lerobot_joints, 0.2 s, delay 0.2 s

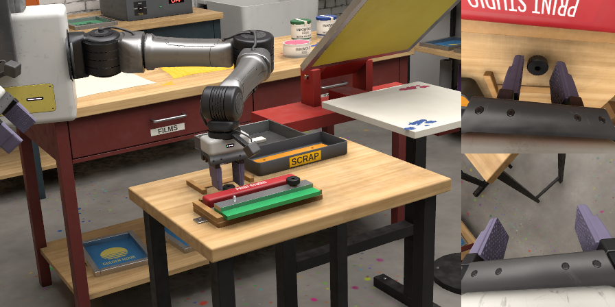R joints 78 20 -62 104 -93 76 2, 492 57 199, 5 63 -77, 98 -19 -9, 94. L joints 79 80 -87 109 -95 83 43, 433 470 29, 0 1 -100, 24 -97 0, 38. Torso joints 260. Camera 1976 240 608, -94 15 -32, 17 98 -6
{"right_j1.pos": 77.7, "right_j2.pos": 20.1, "right_j3.pos": -62.0, "right_j4.pos": 103.6, "right_j5.pos": -92.7, "right_j6.pos": 76.1, "right_j7.pos": 2.4, "right_grip.pos": 100, "left_j1.pos": 79.3, "left_j2.pos": 79.9, "left_j3.pos": -87.0, "left_j4.pos": 108.7, "left_j5.pos": -94.6, "left_j6.pos": 83.4, "left_j7.pos": 42.7, "left_grip.pos": 41, "t1.pos": 260.2}

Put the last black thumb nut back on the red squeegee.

{"right_j1.pos": 77.6, "right_j2.pos": 20.1, "right_j3.pos": -62.1, "right_j4.pos": 103.6, "right_j5.pos": -92.7, "right_j6.pos": 76.0, "right_j7.pos": 2.4, "right_grip.pos": 100, "left_j1.pos": 78.3, "left_j2.pos": 79.6, "left_j3.pos": -88.2, "left_j4.pos": 108.2, "left_j5.pos": -95.6, "left_j6.pos": 81.3, "left_j7.pos": 42.7, "left_grip.pos": 41, "t1.pos": 260.7}
